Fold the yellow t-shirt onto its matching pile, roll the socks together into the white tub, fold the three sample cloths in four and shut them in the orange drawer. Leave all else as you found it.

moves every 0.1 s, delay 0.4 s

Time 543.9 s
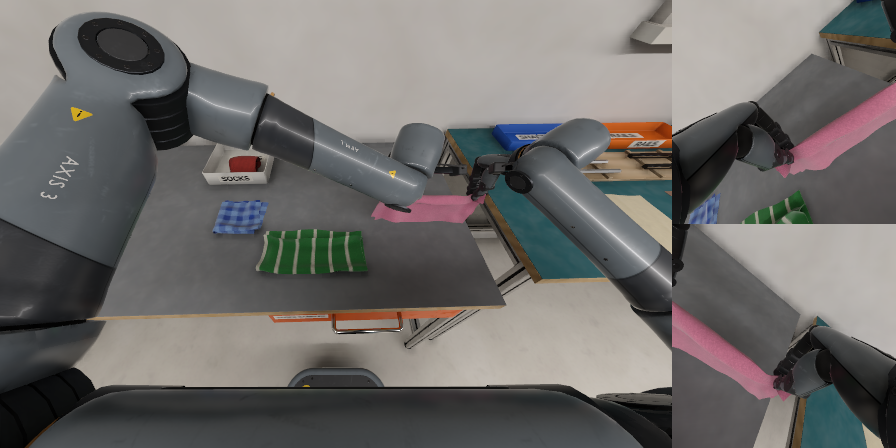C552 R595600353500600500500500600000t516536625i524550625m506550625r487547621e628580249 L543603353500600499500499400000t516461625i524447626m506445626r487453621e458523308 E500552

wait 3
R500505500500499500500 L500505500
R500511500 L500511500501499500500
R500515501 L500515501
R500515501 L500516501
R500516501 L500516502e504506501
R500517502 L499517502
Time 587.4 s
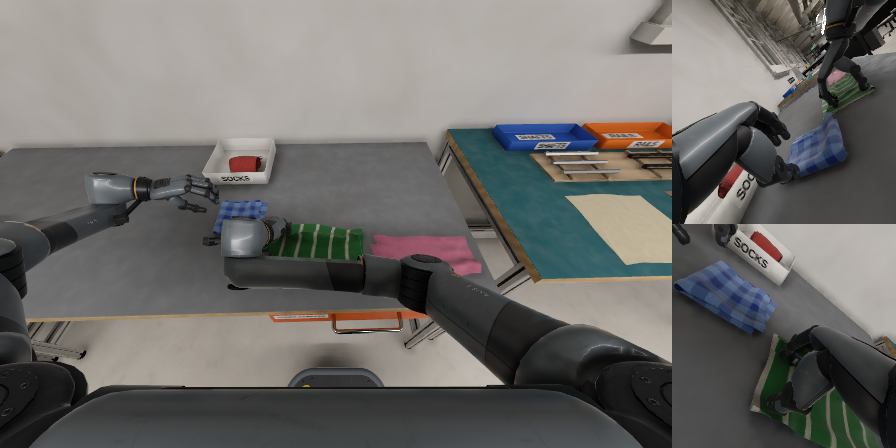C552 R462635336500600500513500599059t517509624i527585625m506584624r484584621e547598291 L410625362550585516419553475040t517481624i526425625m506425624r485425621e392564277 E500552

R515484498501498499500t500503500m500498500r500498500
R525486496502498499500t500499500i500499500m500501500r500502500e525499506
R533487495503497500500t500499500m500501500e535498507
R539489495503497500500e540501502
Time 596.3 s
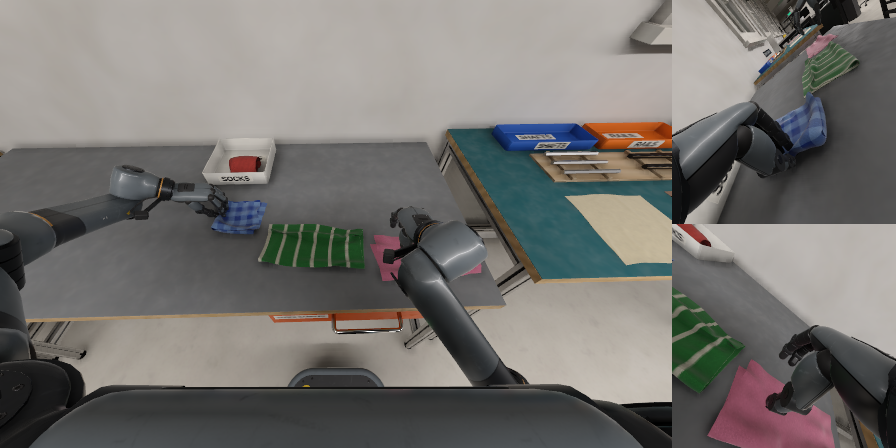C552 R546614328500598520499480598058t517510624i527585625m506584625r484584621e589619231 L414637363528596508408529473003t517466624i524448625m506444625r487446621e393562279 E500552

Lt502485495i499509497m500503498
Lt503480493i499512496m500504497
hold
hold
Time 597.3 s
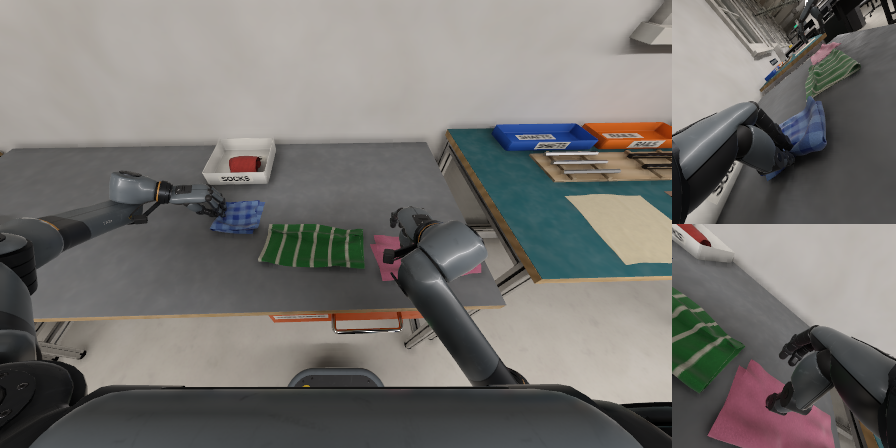C552 R546614328500598520499480598058t517510624i527585625m506584625r484584621e589619231 L414637363534593510410535474000t516463624i524449625m506450624r487452621e393565279 E500552

L509474501e495480495
L510474501e495482497
L511473501
L512472501
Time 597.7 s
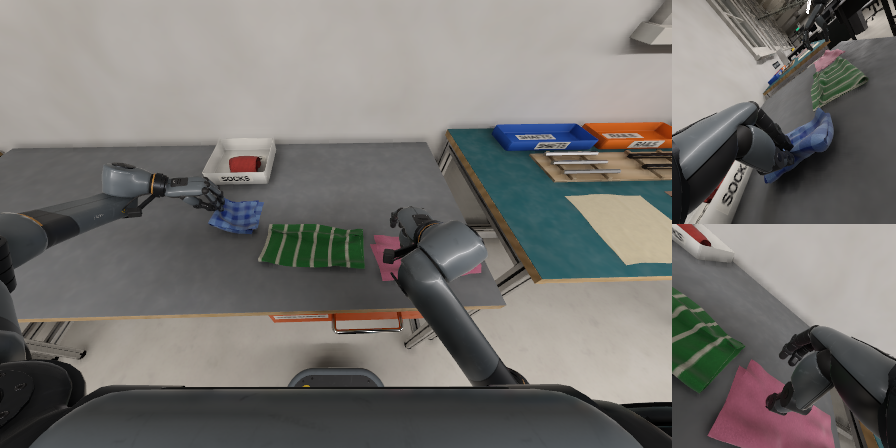C552 R546614328500598520499480598058t517510624i527585625m506584625r484584621e589619231 L416628363536593510411537474000t516463624i524449625m506450624r487452621e391561277 E500552

L512472501
L513474500500500501500
L513475501500500502500
L512476501499500503500
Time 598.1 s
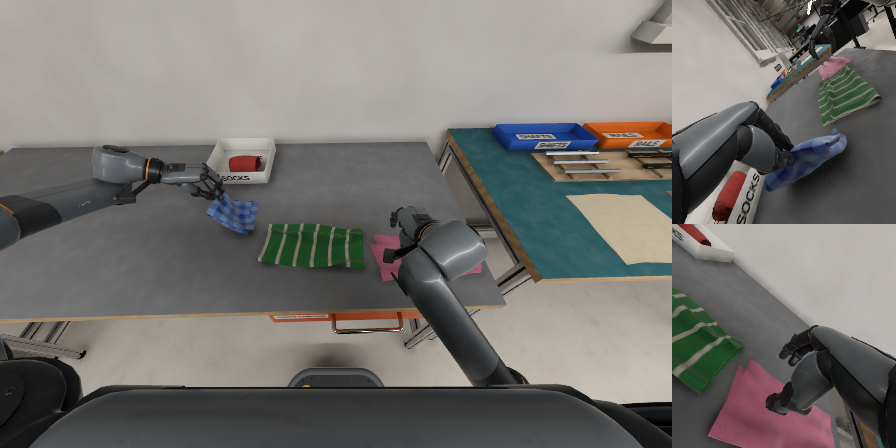C552 R546614328500598520499480598058t517510624i527585625m506584625r484584621e589619231 L420616364536593510411537473000t516463624i524449625m506450624r487452621e389553275 E500552

L511479501499500503500
L510482500499500502500
L508485500499500502500
L505491500
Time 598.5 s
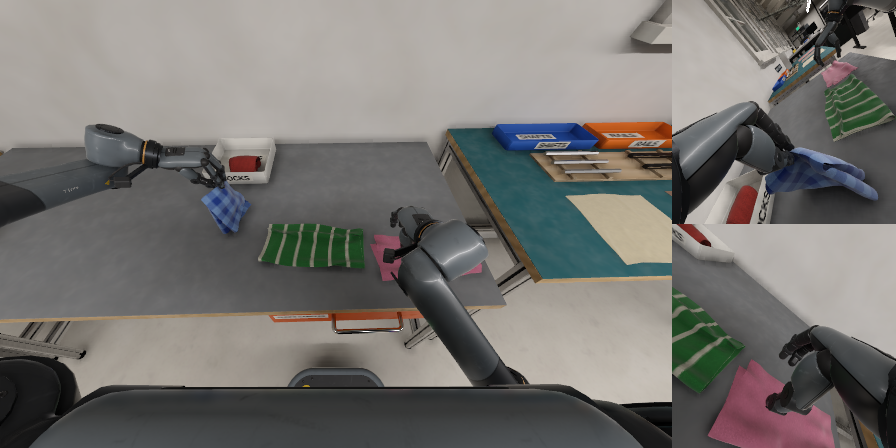C552 R546614328500598520499480598058t517510624i527585625m506584625r484584621e589619231 L426606364534594510410535473000t516463624i524449625m506450624r487452621e388547273 E500552

hold
hold
hold
hold
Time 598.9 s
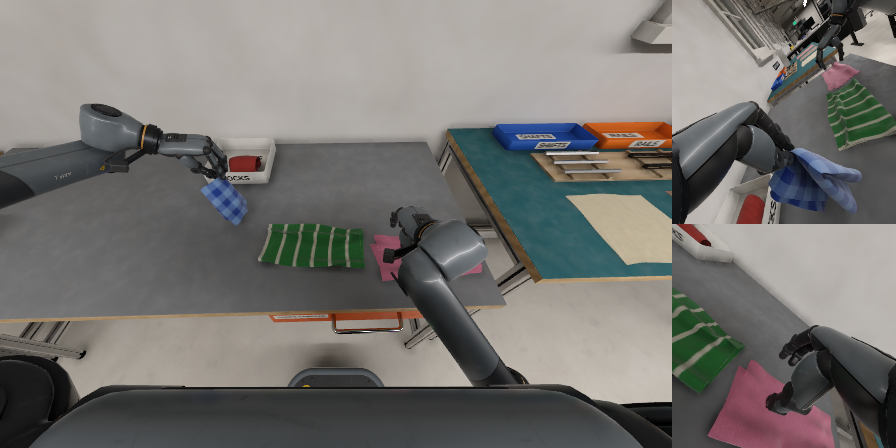C552 R546614328500598520499480598058t517510624i527585625m506584625r484584621e589619231 L429598364530595509409531473000t516463624i524449625m506450624r487452621e388543273 E500552

hold
hold
hold
hold
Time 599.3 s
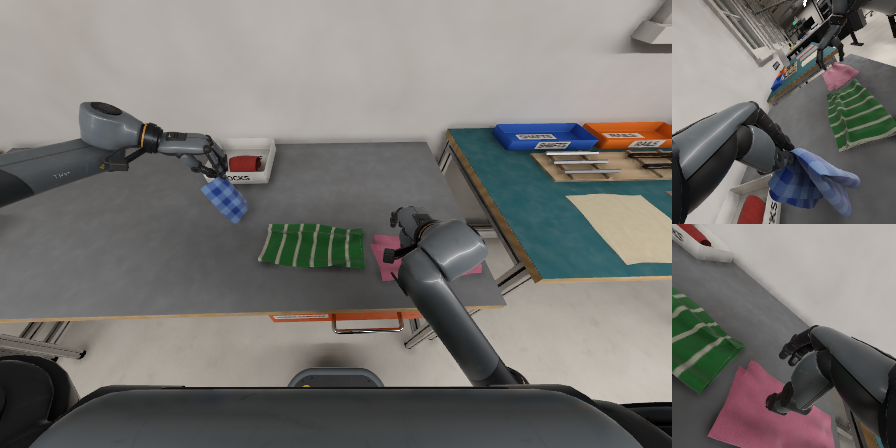C552 R546614328500598520499480598058t517510624i527585625m506584625r484584621e589619231 L430598364530595508409531473000t516463624i524449625m506450624r487452621e388542273 E500552

hold
hold
hold
hold
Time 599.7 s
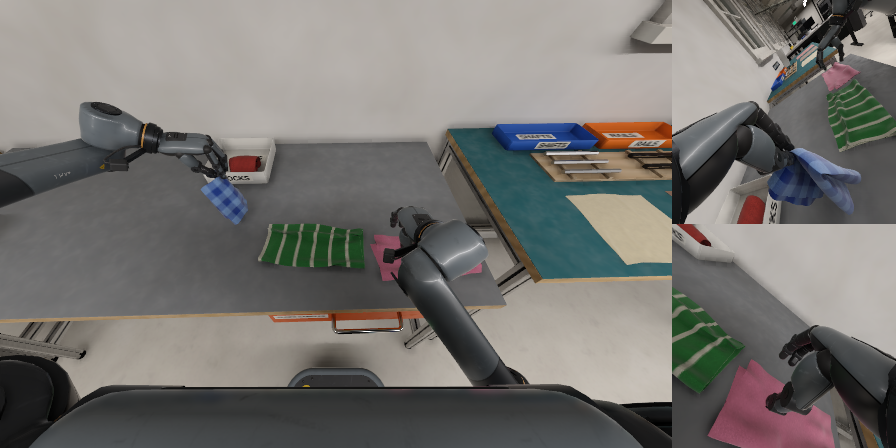C552 R546614328500598520499480598058t517510624i527585625m506584625r484584621e589619231 L429598364530595508409531473000t516463624i524449625m506450624r487452621e388543273 E500552

hold
hold
L500500500500500501500
hold
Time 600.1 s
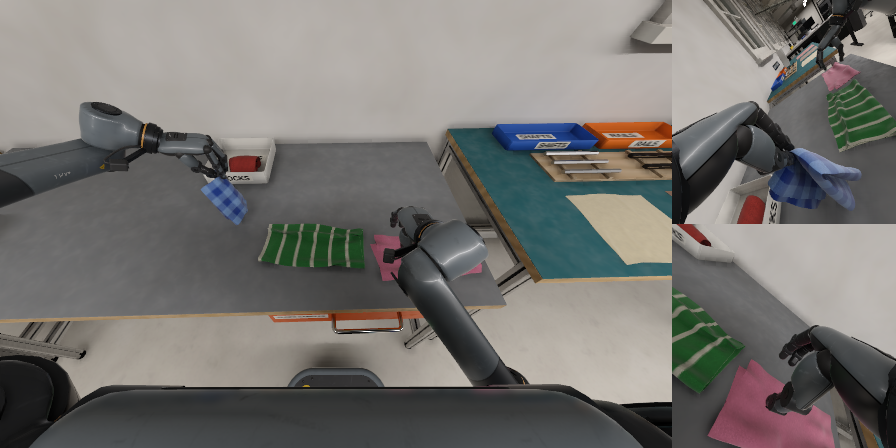C552 R546614328500598520499480598058t517510624i527585625m506584625r484584621e589619231 L429598364530595508409531473000t516463624i524449625m506450624r487452621e388543273 E500552

hold
hold
B495500500
B483500500
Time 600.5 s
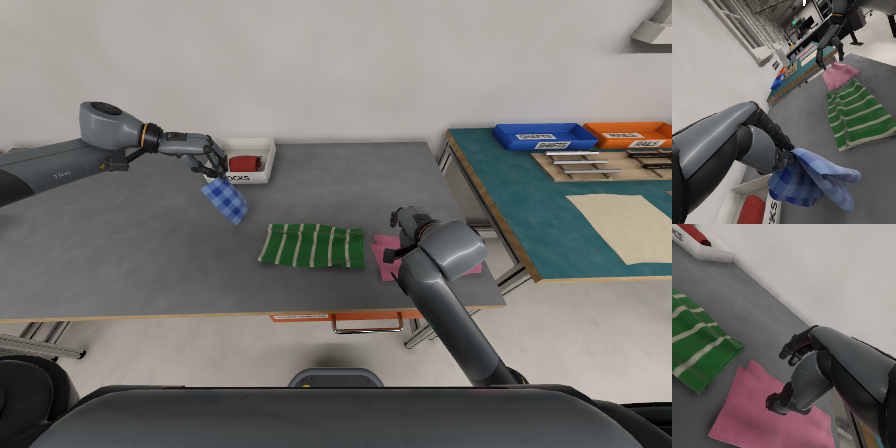C552 R546614328500598520499480598058t517510624i527585625m506584625r484584621e589619231 L429598364529595508409531473000t516463624i524449625m506450624r487452621e388542273 E500552

B468500500
B455500499
B446500499
B443500499
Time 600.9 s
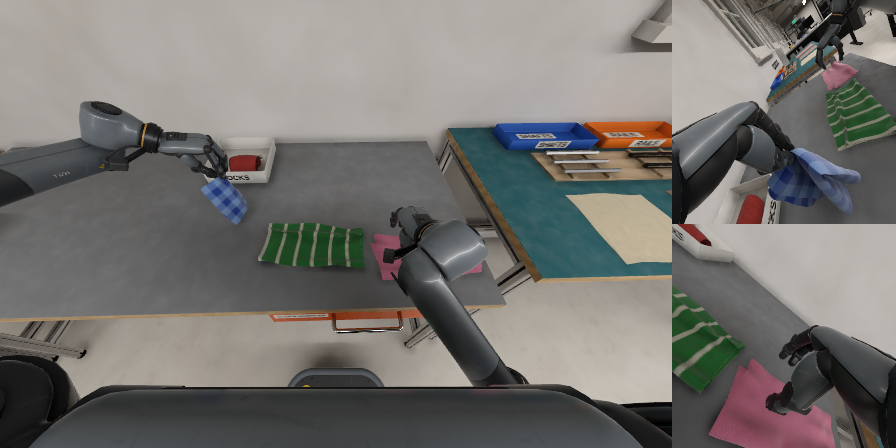C553 R546614328500598519499481598058t517510624i527585625m506584625r484584621e589619231 L429599364529595508409530473000t516463624i524449625m506450624r487452621e388542272 E500552

B445500499
B450500499
B460500499
B474500499
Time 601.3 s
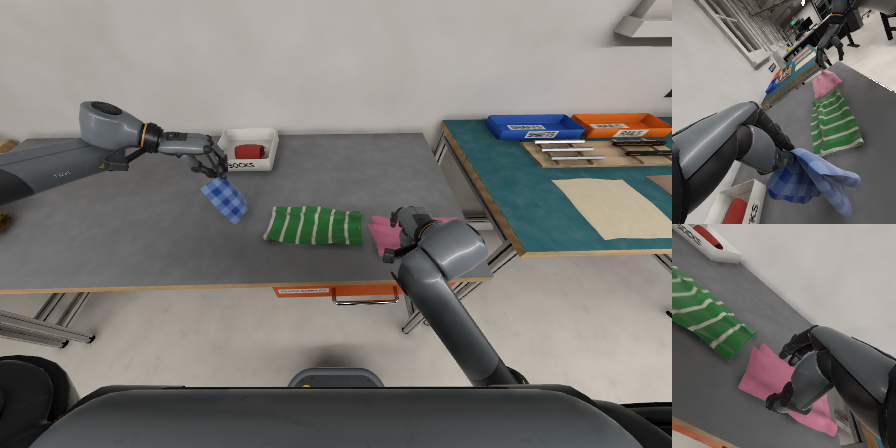C552 R546614328500598520499480598058t517510624i527585625m506584625r484584621e589619235 L429598365529595508409530473000t516463624i524449625m506450624r487452621e388542276 E500552

B489500500
hold
hold
hold
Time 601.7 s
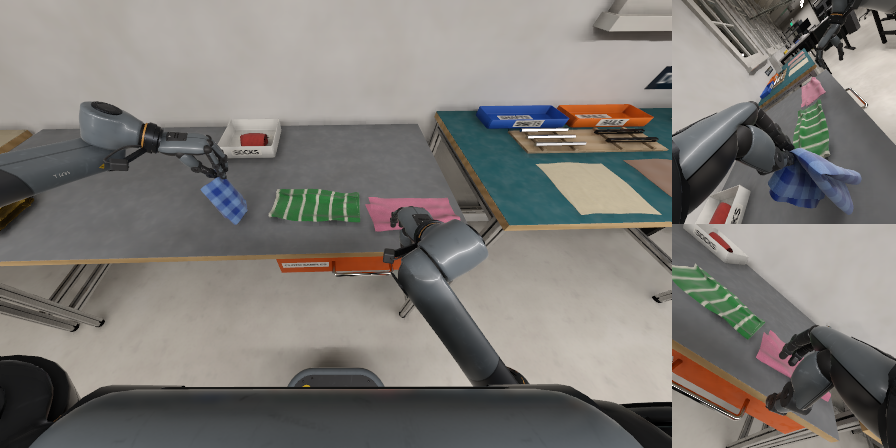C552 R546614328500598520499480598058t517510624i527585625m506584625r484584621e589619234 L429598365529595509409531473000t516463624i524449625m506450624r487452621e388543275 E500552

hold
hold
hold
hold
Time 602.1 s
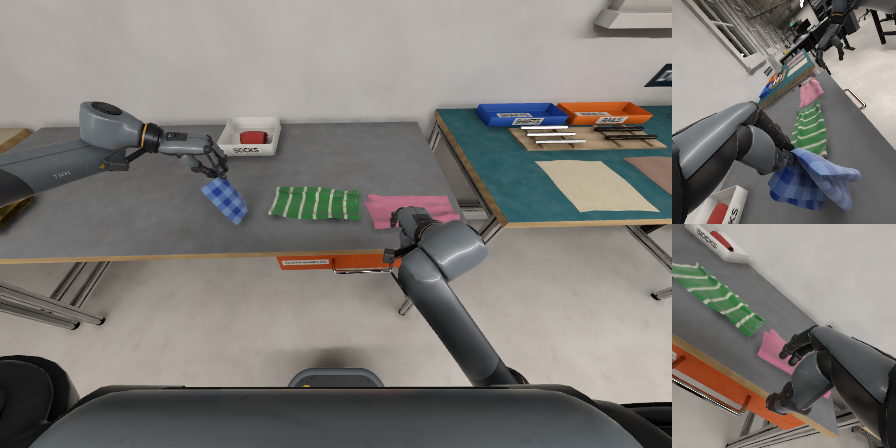C553 R546614328500598520499481598058t517510624i527585625m506584625r484584621e589619230 L429599364529595508409530473000t516463624i524449625m506450624r487452621e388542272 E500552

hold
L500499499
hold
L500500500
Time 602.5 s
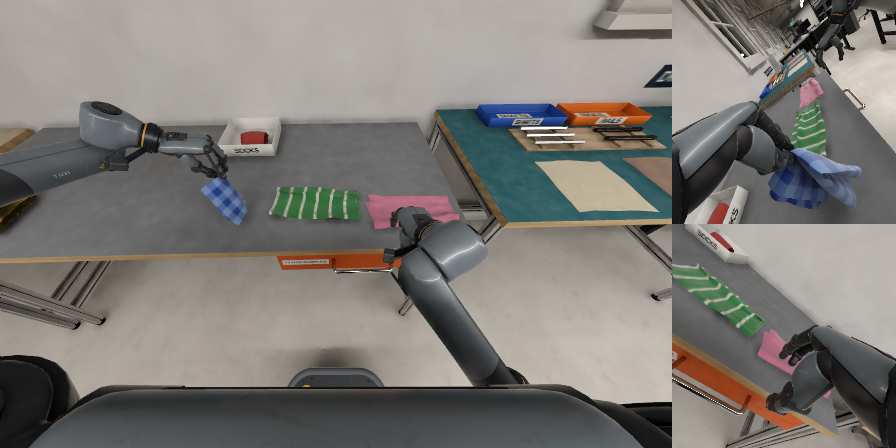C552 R546614328500598520499480598058t517510624i527585625m506584625r484584621e589619231 L429598364529595508409530473000t516463624i524449625m506450624r487452621e388542273 E500552

hold
hold
hold
hold
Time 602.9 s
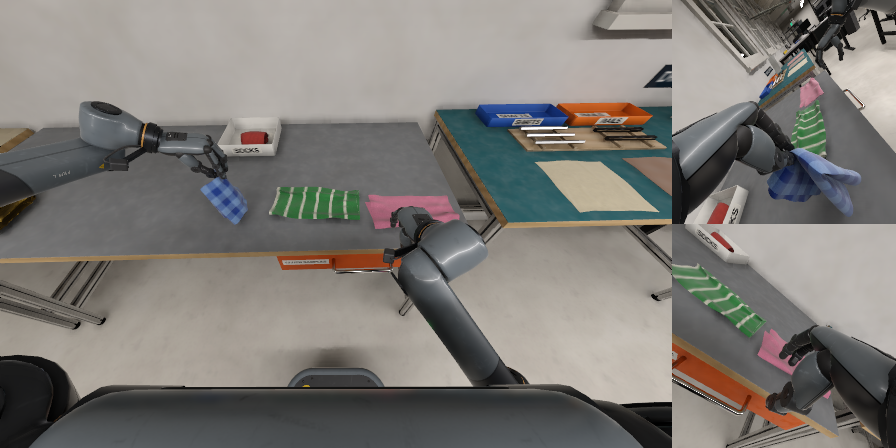C552 R546614328500598520499480598058t517510624i527585625m506584625r484584621e589619231 L429598364529595508409530473000t516463624i524449625m506450624r487452621e388542273 E500552

hold
hold
hold
hold
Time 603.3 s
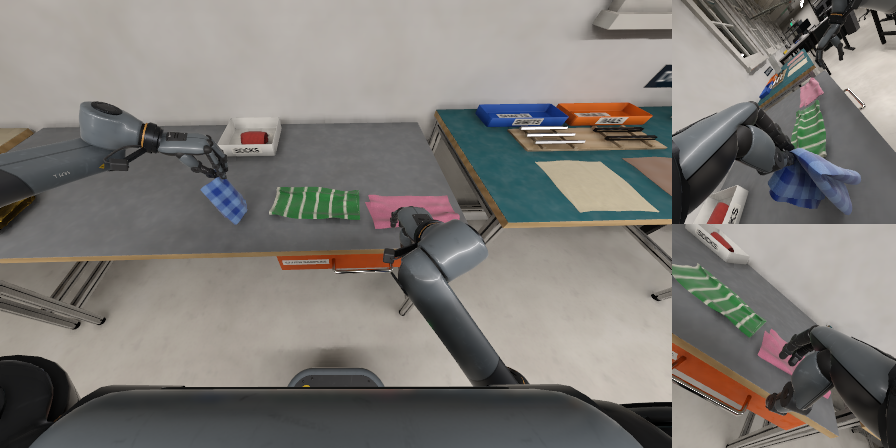C552 R546614328500598520499480598058t517510624i527585625m506584625r484584621e589619231 L429598364529595508409530473000t516463624i524449625m506450624r487452621e388542273 E500552

hold
hold
hold
hold
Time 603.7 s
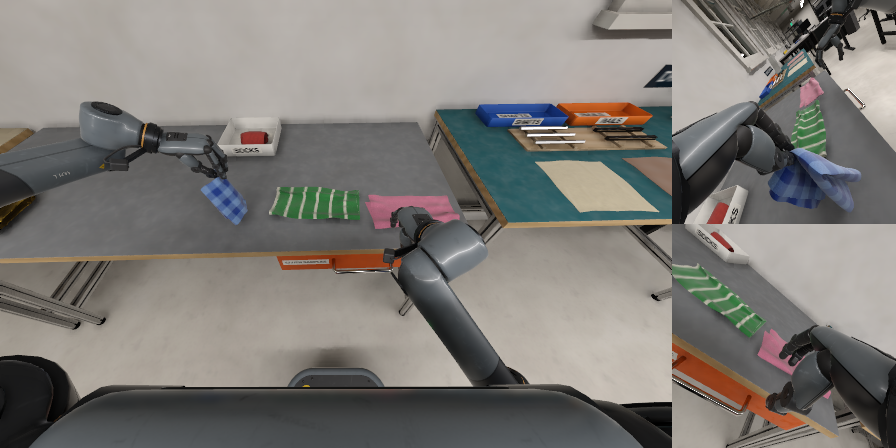C552 R546614328500598520499480598058t517510624i527585625m506584625r484584621e589619231 L429598364529595508409530473000t516463624i524449625m506450624r487452621e388542273 E500552

hold
hold
hold
hold
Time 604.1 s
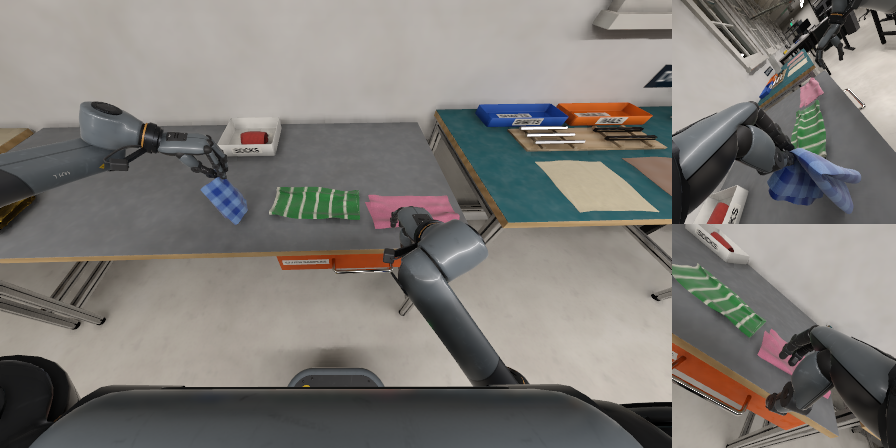C552 R546614328500598520499480598058t517510624i527585625m506584625r484584621e589619231 L429598364529595508409530473000t516463624i524449625m506450624r487452621e388542273 E500552

hold
hold
hold
hold
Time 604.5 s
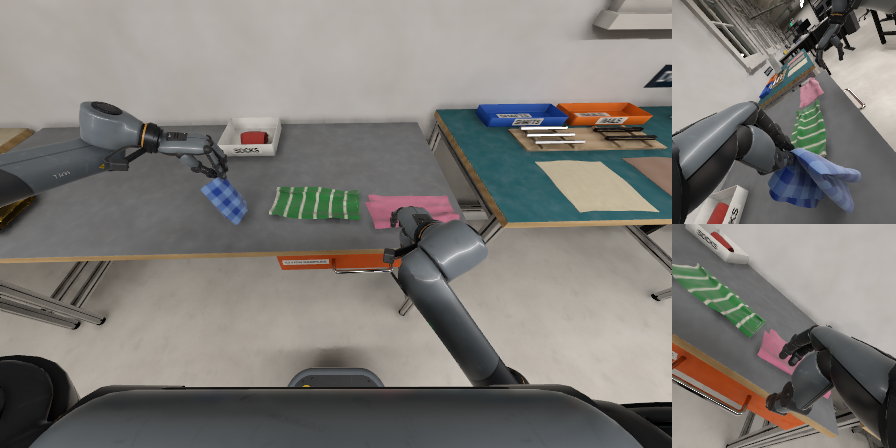C552 R546614328500598520499480598058t517510624i527585625m506584625r484584621e589619231 L429598364529595508409530473000t516463624i524449625m506450624r487452621e388542273 E500552

hold
hold
R495504495t500502500m500498500r500498500e492503493
R489509489t500507500i499494500m500493500r501493500e490503487
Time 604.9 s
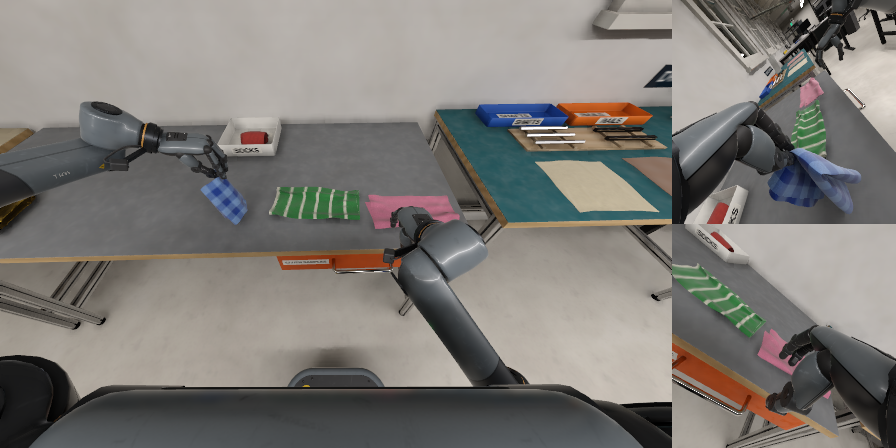C552 R546614328500598520499480598058t517510624i527585625m506584625r484584621e589619231 L429598364529595508409530473000t516463624i524449625m506450624r487452621e388542273 E500552

R485512486t500511500i499489500m500489500r501490500e493501484
R485515486t500504500m500495500r500495500e497499484
R485519486t500503500m500496500r500496500e498497483
R485522487t500499500m500499500e499496481
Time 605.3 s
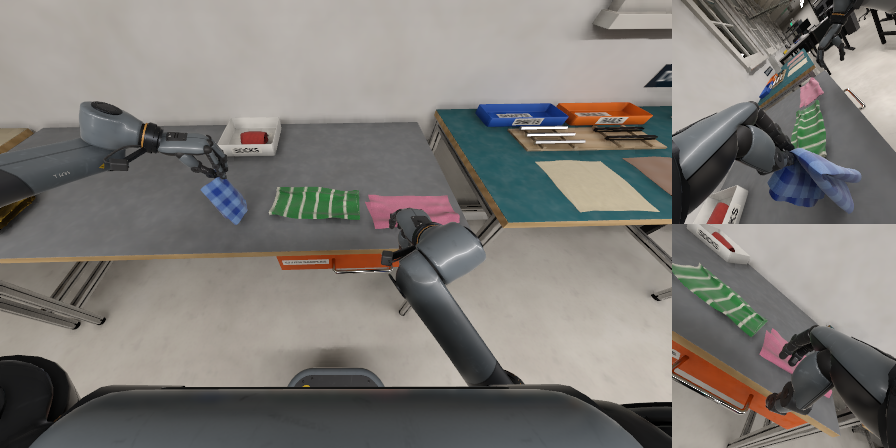C552 R545615327500598520499480598057t517510624i527584625m506583625r484583621e588619230 L429598364529595508409530473000t516463624i524449625m506450624r487452621e388542273 E500552

R485528488502500501500t500505499i500497499m500498499e501494476
R485533488505501501500t500501500i500499500m500499500e504492472
R488534489509500500500t500503500i500498500m500499500
R491532491511500500500t501507499i500496499m500498500
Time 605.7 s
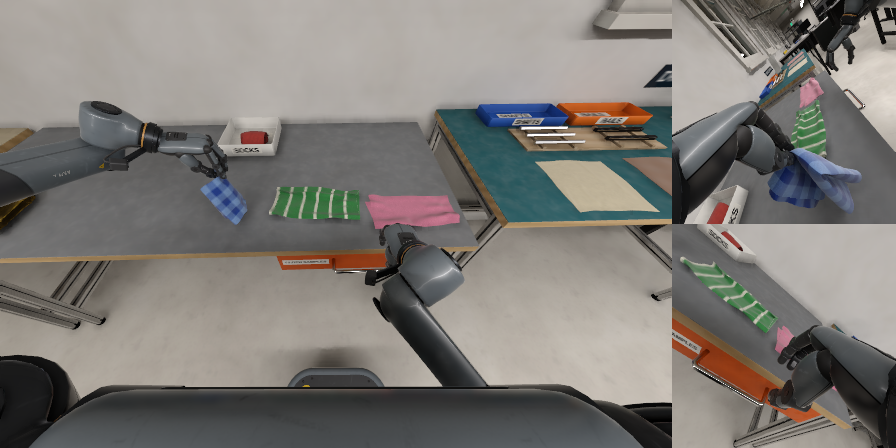C552 R538622321500598520499480598040t517518624i526574625m506575625r485575621e586619223 L429598364529595508409530473000t516463624i524449625m506450624r487452621e388542273 E500552

R496527494512500500500t500501500i500501500m500499500
R500520497513499501500i500502500m500501500
R503516498515499501500m500501500
R505515498516499500500
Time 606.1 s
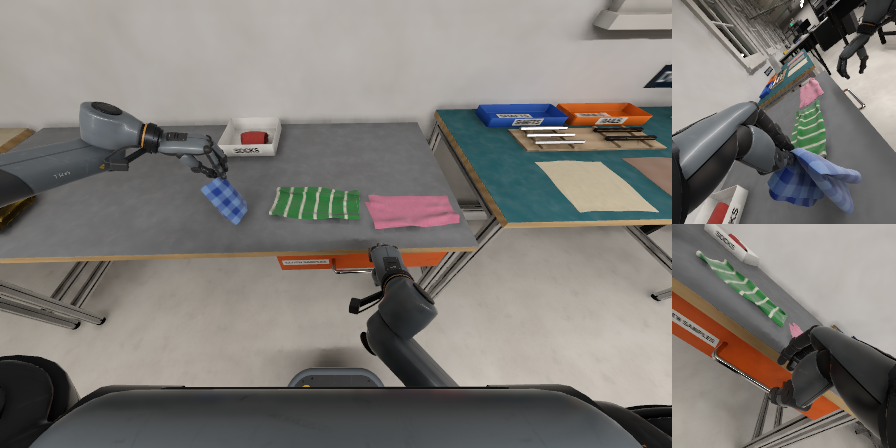C552 R533636316500596529500471596036t517520624i526572625m506573624r485574621e587616212 L429599364529595508409531473000t516463624i524449625m506450624r487452621e388542273 E500552

R505514498516499500500e508492491
R505512499516499501500
R504511500516499501500
R503510501515499501500
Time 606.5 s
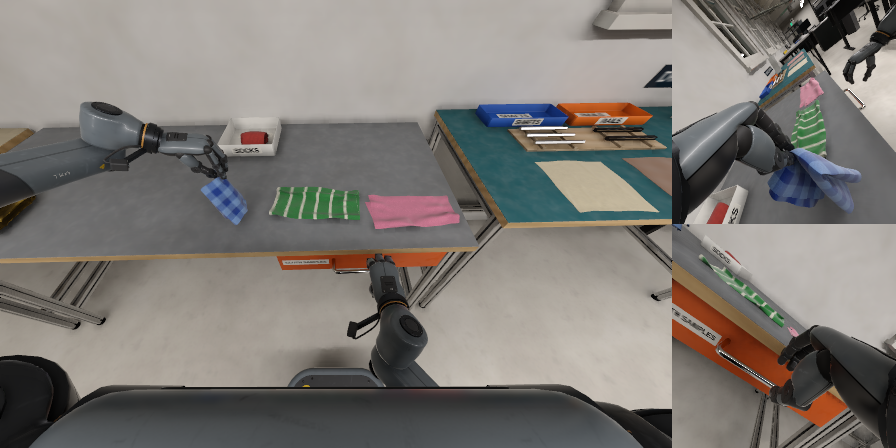C552 R533644316500588548499452588035t517521623i526573625m506573624r485573621e589611202 L429599364529595508409530473000t516463624i524449625m506450624r487452621e388542273 E500552

R504508502513499501500
R504507503513500501500
R502506502512500501500
R502505502511500500500
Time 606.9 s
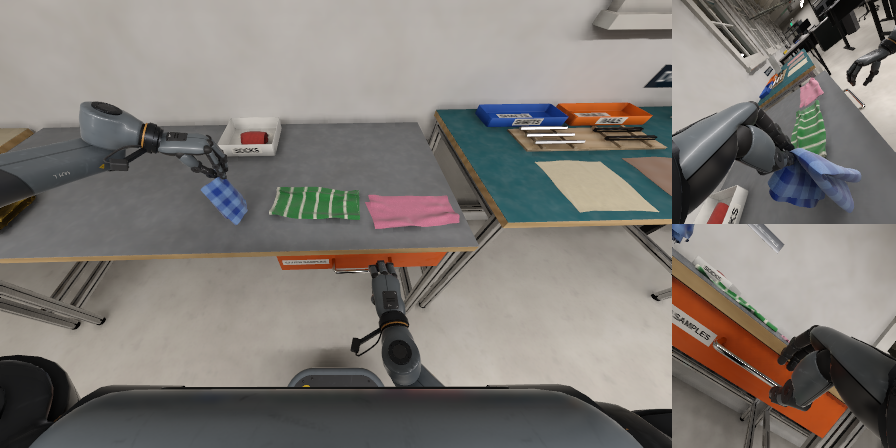C552 R534649316499574567498433574036t517521623i526573625m506573624r485573621e593609201 L429598364529595508409530473000t516463624i524449625m506450624r487452621e388542273 E500552

R502504502509500500500
R502504503507500500500
R502502502504500500500
hold
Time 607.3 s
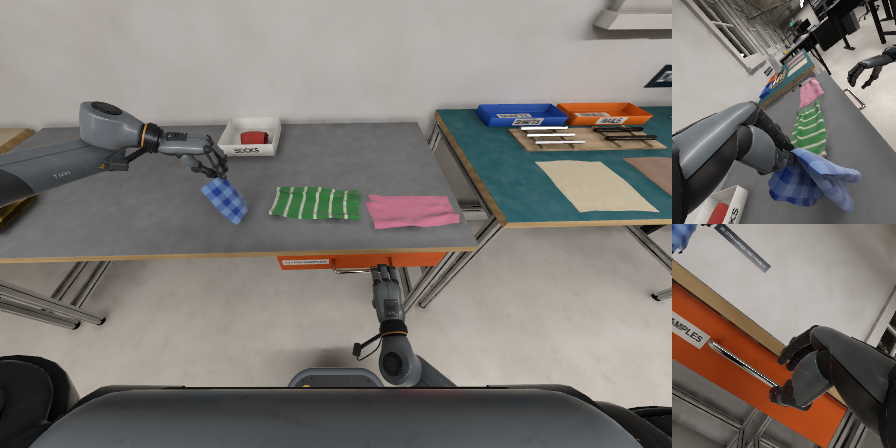C552 R535651317498560580499420560036t517521623i526573625m506573624r485573621e599609209 L429598364529595508409530473000t516463624i524449625m506450624r487452621e388542273 E500552

hold
hold
R500501501
R499502503
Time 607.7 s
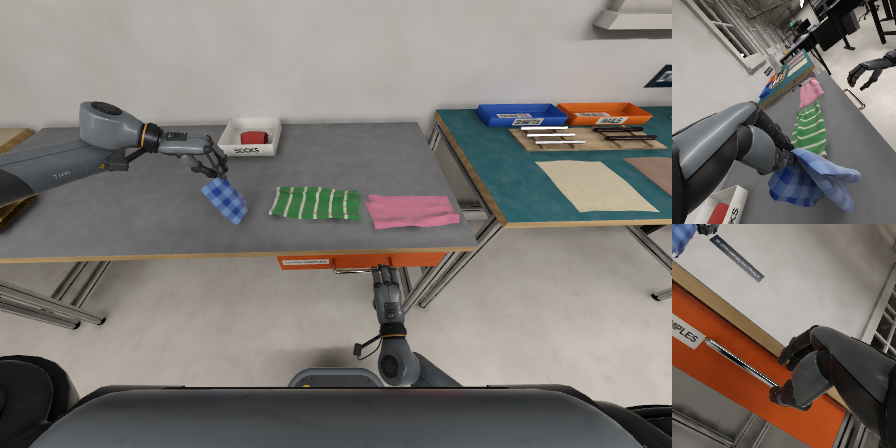C552 R536652318498553585499415553036t517521623i526573625m506573624r485573621e599610213 L429598364529595508409530473000t516463624i524449625m506450624r487452621e388542273 E500552

R499503504
R500503505
R500503505
R500503505
R499503504
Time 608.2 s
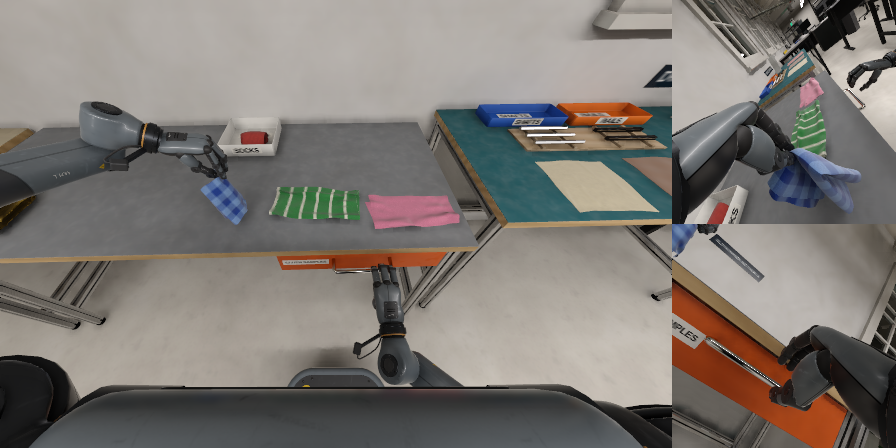C552 R536653319498553585499415553036t517521623i526573625m506573624r485573621e599611213 L429598364529595508409530473000t516463624i524449625m506450624r487452621e388542273 E500552

R499503504
R499503505
R500503505
R500503505
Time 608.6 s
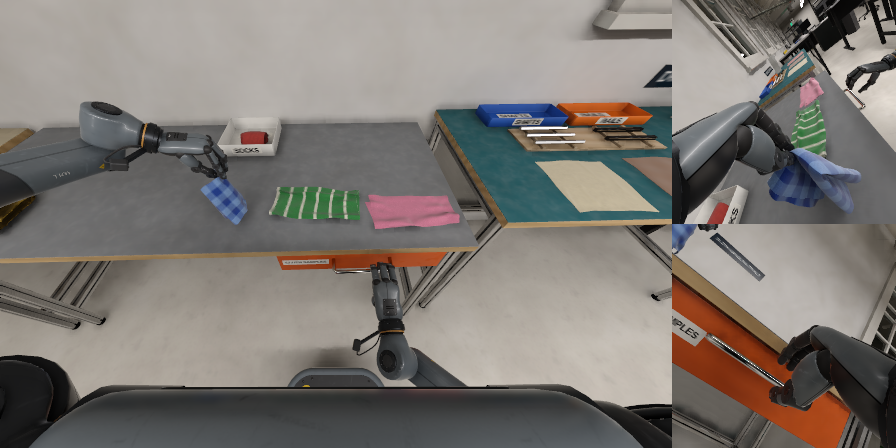C552 R536654321498553585499415553036t517521623i526573625m506573624r485573621e598612215 L429598364529595508409530473000t516463624i524449625m506450624r487452621e388542273 E500552

R500503504500499500500
R499503504
R499503505
R500503505
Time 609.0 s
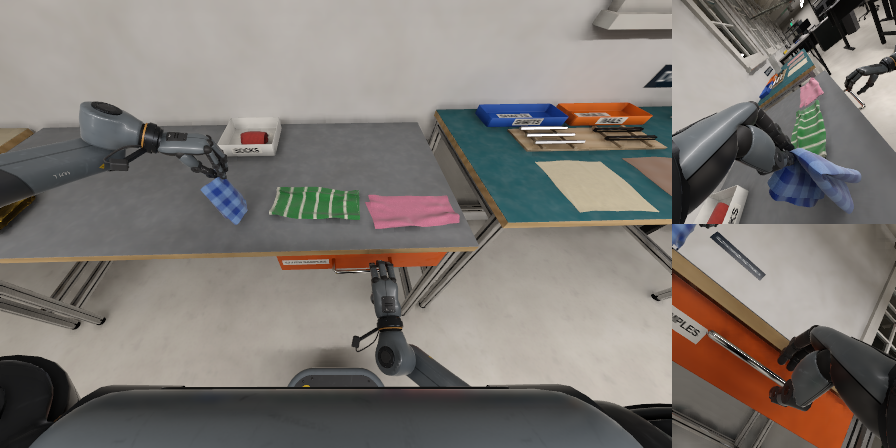C552 R536656323498553585499415553036t517521623i526573625m506573624r485573621e598613217 L429598364529595508409530473000t516463624i524449625m506450624r487452621e388542273 E500552

R500504504
R499503504
R499503505
R500503505
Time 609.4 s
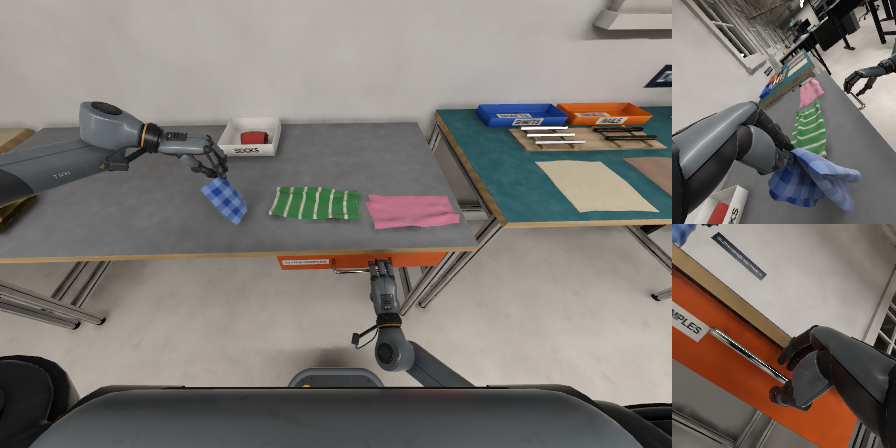C552 R535657325497553585498415553036t517521623i526573625m506573624r485573621e597613219 L429598364529595508409530473000t516463624i524449625m506450624r487452621e388542273 E500552

R500502503
hold
hold
R500500500t500501500i500499500m500499500r500498500
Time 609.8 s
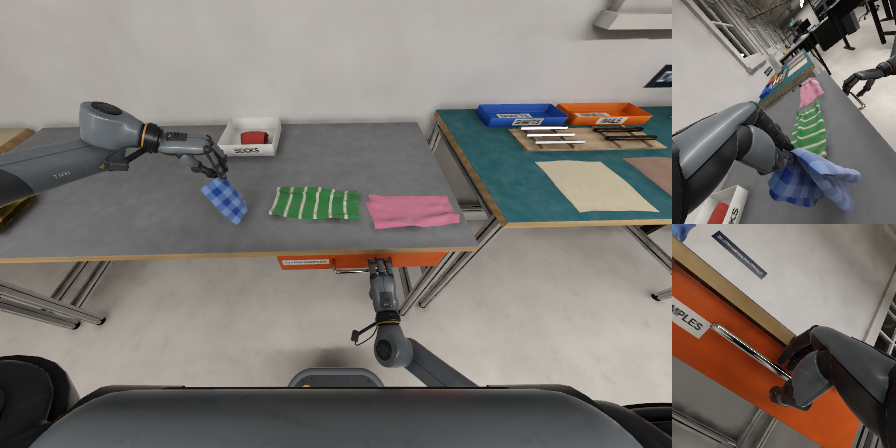C552 R535659327497553585498415553036t517521623i526573625m506573624r485573621e596614221 L429598364529595508409530473000t516463624i524449625m506450624r487452621e388542273 E500552

Rt500505500i500495500m500496500r501494500
hold
Rt500504500i500495500m500496500r501494500
Rt500504500i500495500m500496500r501494500
Rt500504500i500495500m500496500r501494500
Ri500495500m500496500r501494500
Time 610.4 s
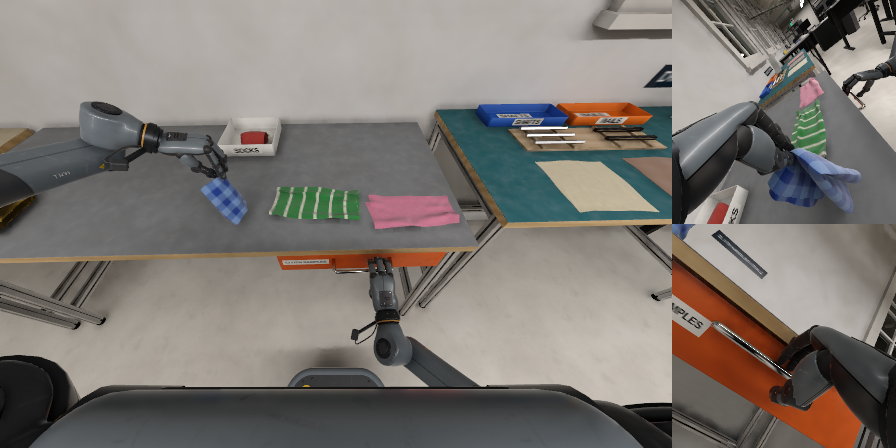C552 R535659328497553585498415553033t517522623i526571625m506572624r485571621e596615221 L429598364529595508409530473000t516463624i524449625m506450624r487452621e388542273 E500552

Rt500504500i500495500m500496500r501494500
Rt500504500i500495500m500496500r501494499
Rt500504500i500495500m500495500r501494499
Rt500504500i499495500m500495500r500499500
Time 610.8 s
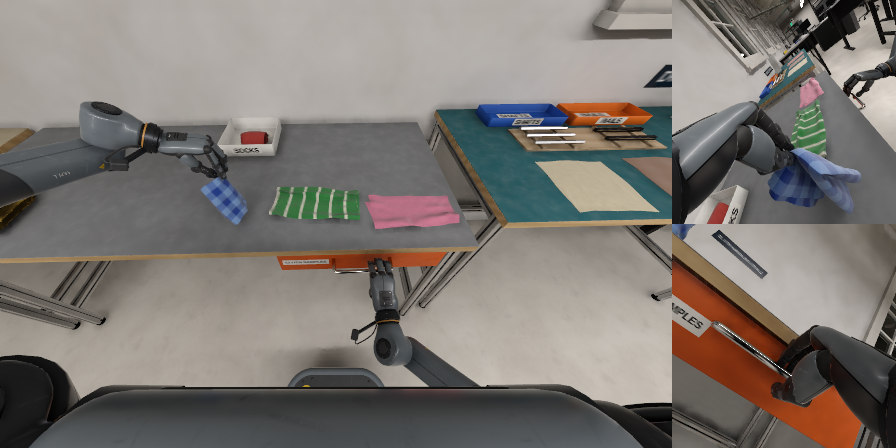C552 R535659328497553585498415553021t517528624i525565625m506566624r486563621e596615221 L429598364529595508409530473000t516463624i524449625m506450624r487452621e388542273 E500552

Rt500504500i499495500m500495500
Rt500504500i499494500m500495500
Rt500505500i500497500m500495500
Rt500505500i500499499m500495500
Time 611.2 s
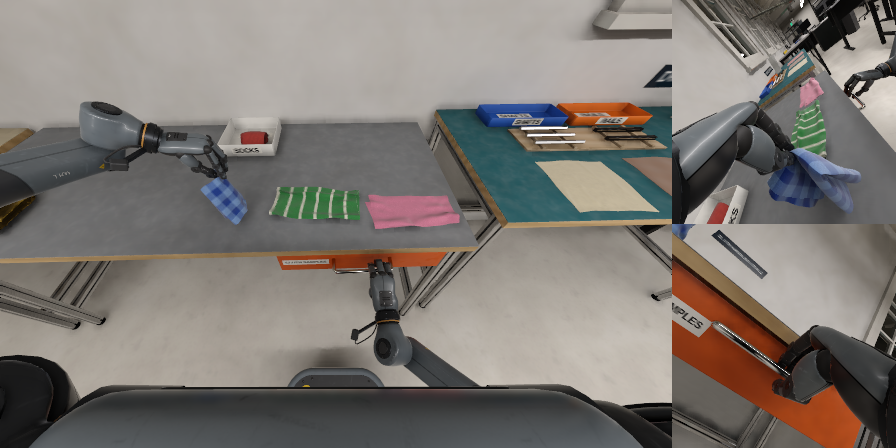C552 R535659328497553585498415553011t517532624i525559625m506561624r487557621e596615221 L429598364529595508409530473000t516463624i524449625m506450624r487452621e388542273 E500552

Rt500502499i500495498m500500499r500498499
Rt501513495i499488496m500498498r500496499
Rt503524489i498482493m500495497r500495498
Rt504529485i498479490m500492496r500495498
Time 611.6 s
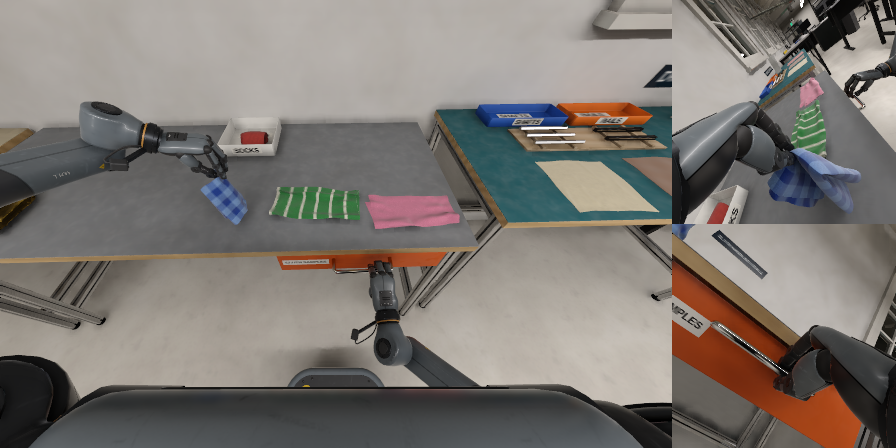C552 R535659328497553585498415553002t517537624i524555626m506555625r487557622e596615222 L429598364529595508409530473000t516463624i524449625m506450624r487452621e388542273 E500552

Rt504528486r500495498
hold
R500498498500500500500
Rm500496498
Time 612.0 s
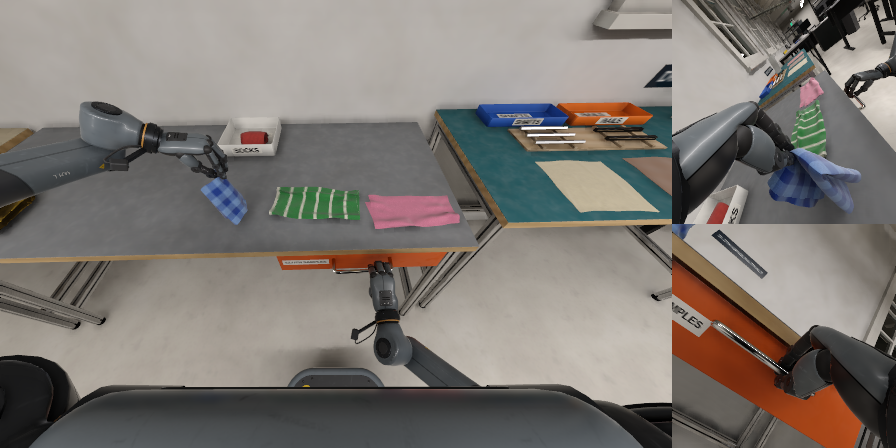C552 R535659328497553585498415553000t517540623i524553625m506553623r487556621e596615221 L429599364529595508409530473000t516463624i524449625m506450624r487452621e388542272 E500552

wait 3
R500498497
R500498495
R500498493
R500498491
R500498490
R500498490
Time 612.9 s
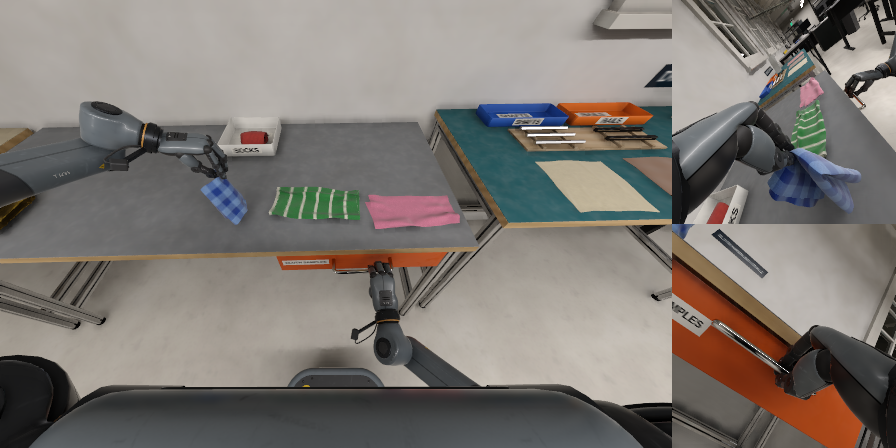C552 R535659328497553585498415553000t517541622i524552625m506551623r487555621e596615221 L429599364529595508409530473000t516463624i524449625m506450624r487452621e388542272 E500552

R500498491
R500498492
R500498492
R500498492
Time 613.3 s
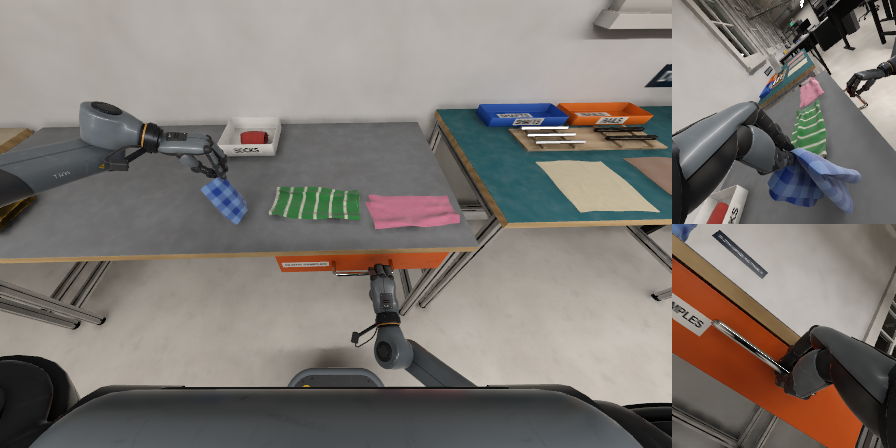C552 R535659326497553585498415553000t517541622i524552625m506551623r487555621e597614220 L429599364529595508409530473000t516463624i524449625m506450624r487452621e388542272 E500552

R500498492
R500498493
R500498493
R500498495
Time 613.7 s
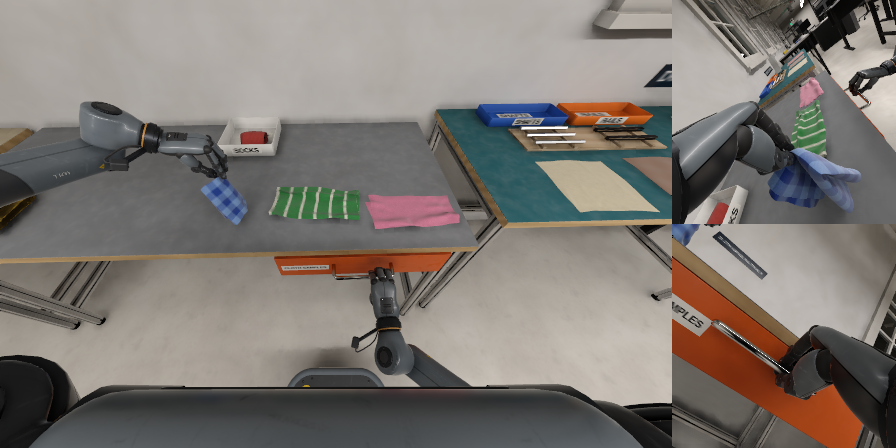C552 R535659323497553585498415553000t517541622i524552625m506551623r487555621e597614219 L429599364529595508409530473000t516463624i524449625m506450624r487452621e388542272 E500552

hold
R500498498t505526487i498480491r500495498
hold
hold
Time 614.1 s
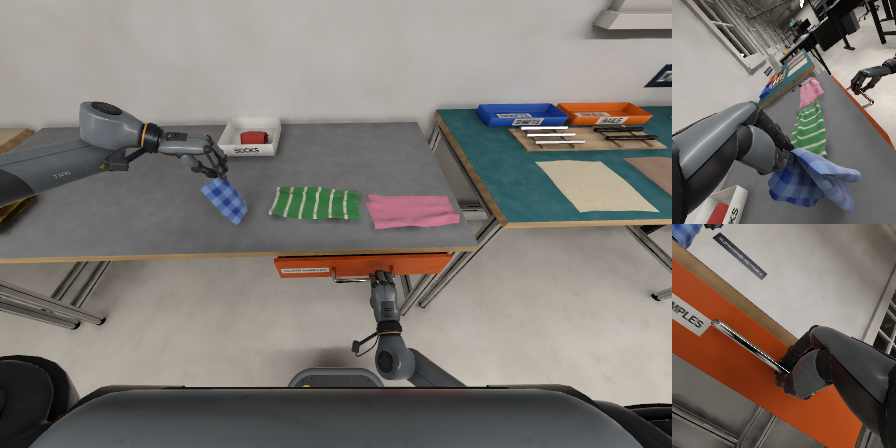C552 R535659321497553585498415553000t517541622i524552625m506551623r487555621e598613217 L429599364529595508409530473000t516463624i524449625m506450624r487452621e388542272 E500552

hold
R500498498
R500498494
R500498490
R500498486
R500498484
R500498483
R500498482
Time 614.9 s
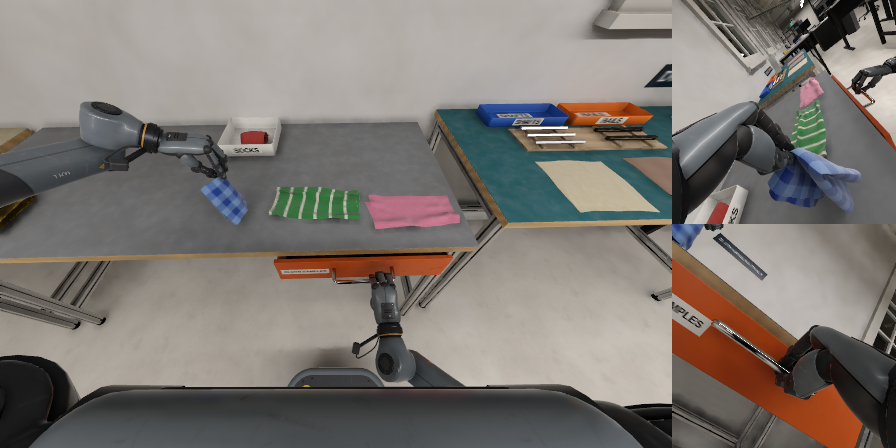C552 R535659319497553585498415553000t517541622i524553625m506551623r487554621e598613217 L429599364529595508409530473000t516463624i524449625m506450624r487452621e388542272 E500552

R500498480
R500498479
R500498478
R500498478
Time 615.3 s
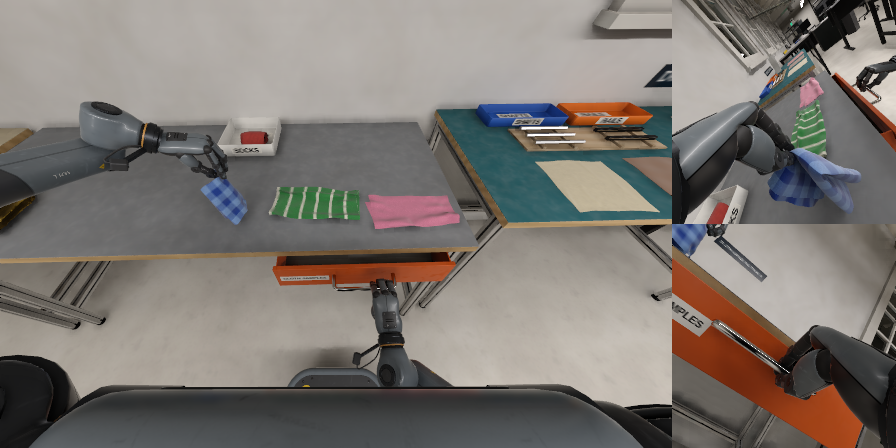C552 R535659313497553585498415553000t517541622i524553625m506551623r487554621e599611214 L429599364529595508409530473000t516463624i524449625m506450624r487452621e388542272 E500552

R500498477
R500498477
R500498476
R500498476
